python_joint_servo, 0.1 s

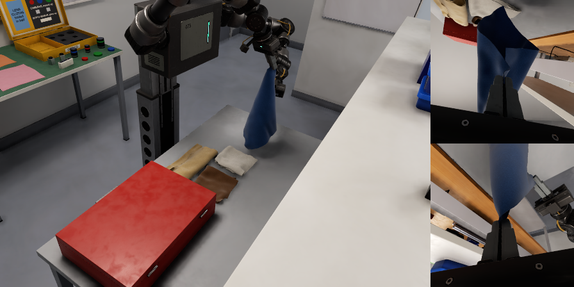R joints 138 8 -119 110 -36 14 -51, 503 25 416, 30 35 -89, -92 35 -17, 2. L joints 65 58 -103 118 3 8 59, 463 125 193, 28 -92 -27, 96 29 0, 2. Torso joints 795. Base. Camera 1027 -1113 941, -45 66 -60, 80 60 7
right.servo_j([2.409, 0.137, -2.079, 1.923, -0.632, 0.252, -0.893])
right.gripper.move(0.002)
left.servo_j([1.129, 1.016, -1.793, 2.062, 0.058, 0.144, 1.022])
left.gripper.move(0.002)
torso.move(0.795)
base.move(0.000, 0.000, 0.000)

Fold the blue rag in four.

right.servo_j([2.395, 0.140, -2.058, 1.908, -0.658, 0.281, -0.753])
right.gripper.move(0.000)
left.servo_j([1.156, 1.033, -1.795, 2.077, 0.018, 0.136, 1.032])
